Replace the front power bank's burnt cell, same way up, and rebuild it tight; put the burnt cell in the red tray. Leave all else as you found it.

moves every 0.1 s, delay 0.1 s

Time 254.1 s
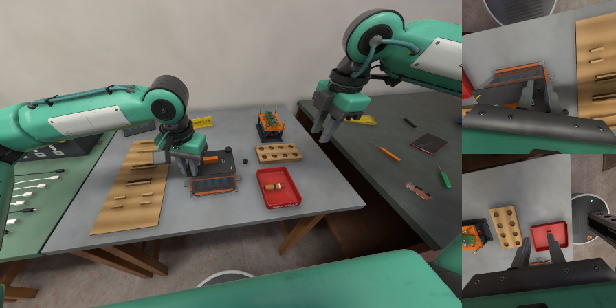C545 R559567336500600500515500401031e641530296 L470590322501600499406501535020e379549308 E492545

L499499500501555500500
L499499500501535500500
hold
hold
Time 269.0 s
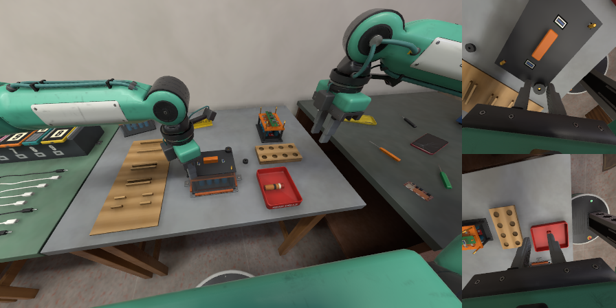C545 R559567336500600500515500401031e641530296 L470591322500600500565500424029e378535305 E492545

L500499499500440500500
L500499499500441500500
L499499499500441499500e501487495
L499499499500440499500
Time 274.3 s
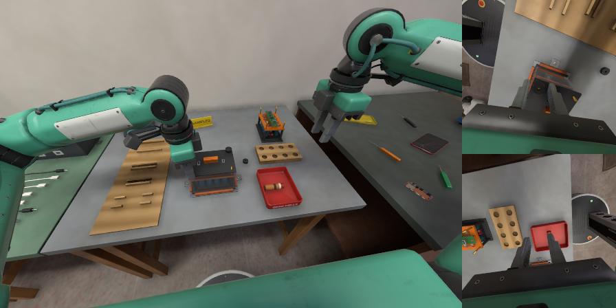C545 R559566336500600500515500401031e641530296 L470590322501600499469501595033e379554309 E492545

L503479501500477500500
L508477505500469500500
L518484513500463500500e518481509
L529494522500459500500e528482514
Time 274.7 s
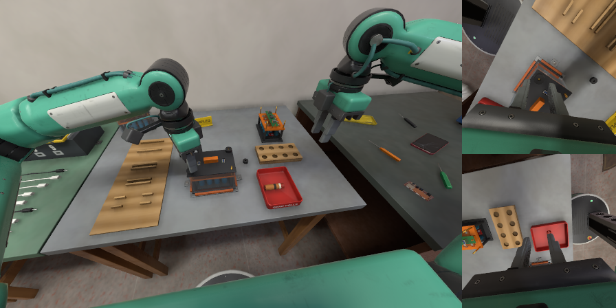C545 R559566336500600500514500401031e641530296 L471583323501600499440501580033e382548310 E492545

L536500527500455500500
L539501529500452500500
L541501530501450500500
L541501531501450500500e544488514
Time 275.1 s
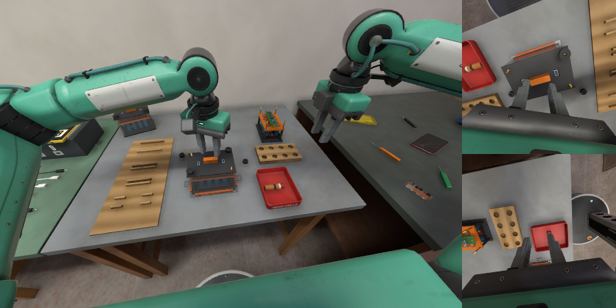C545 R559567336500600500514500401031e641530296 L486582334500600499403500526033e396542317 E492545

L541501530501451500500
L539502529501451499500
L535508526501450499500
L528517522500449500500e533501506
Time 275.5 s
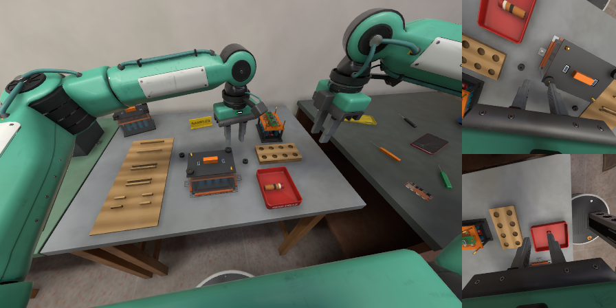C545 R559567336500600500514500401031e640530296 L504583348500600499412499453033e415538322 E492545

L518530513500450500500e522508505
L508540506501451499500e508514504
L501543501501455499500
L499539499501461500500
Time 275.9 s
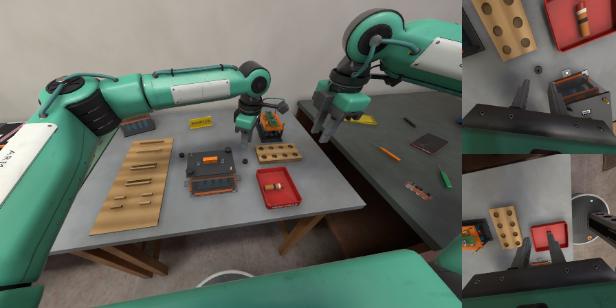C545 R559567336500600500514500401031e640530296 L513595355500600499468499405033e424540324 E492545

L499529498500471500500
L500517498500482500500
L499508499
L499502499500498499500
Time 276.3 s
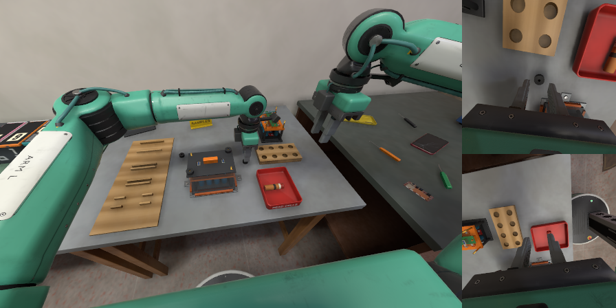C545 R559567336500600500515500401031e640530296 L513608355500600499513499401033e425546325 E492545

hold
L499498499500500500500
L500500499
L500506498e501501500
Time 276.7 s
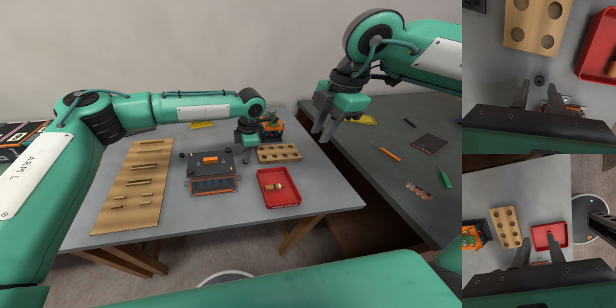C545 R559567336500600500515500401031e641530296 L513609355500600499515499401033e424547325 E492545

L499512498
L499514499
L500514499
L500507499
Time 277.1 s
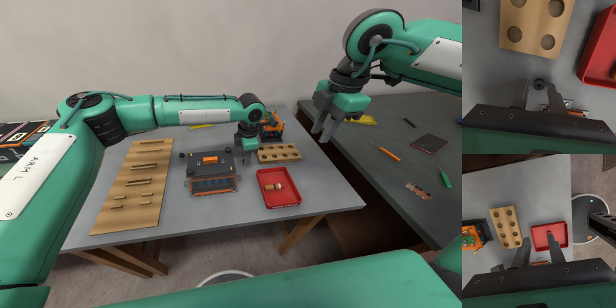C545 R559567336500600500515500401031e640530296 L513613355500600499514499401033e425549326 E492545

L499501499
hold
L499499499500500500467
hold
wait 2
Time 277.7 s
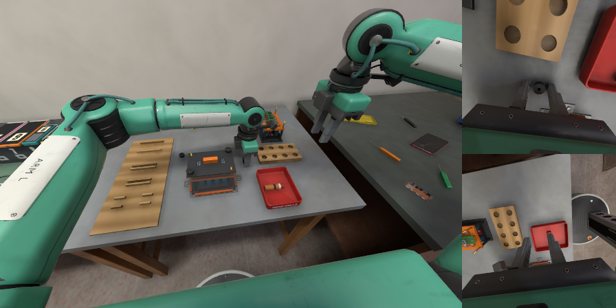C545 R559567336500600500515500401031e640530296 L513616355500600499514499401033e425550326 E492545

hold
hold
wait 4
L499493499501492500500
L499484499501482500500
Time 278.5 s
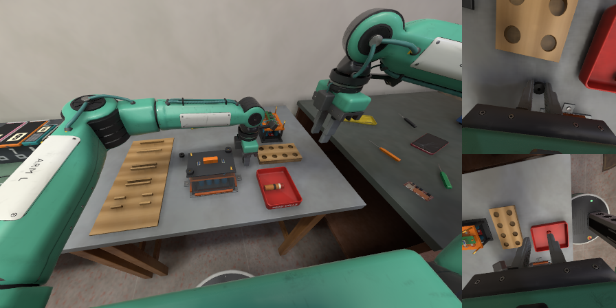C545 R559567336500600500515500401031e640530296 L513616355500600499514499401020e425550326 E492545

L499472498500469500500e501483498
L499463498500458500500e500476496
L499459499500452500500e502473495
L499458498500449499500e501472494
